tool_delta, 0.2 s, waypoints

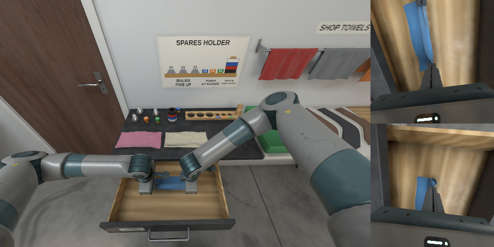R 25 700 315, 1 99 17, 2 17 -99, 2. L -156 700 311, 0 99 17, 2 17 -99, 2. Base. Head 0 42. Camera 1433, 0 67 74, 100 0 0

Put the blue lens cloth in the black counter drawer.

R500521510504500500501 L499521510504500500501 B500500500
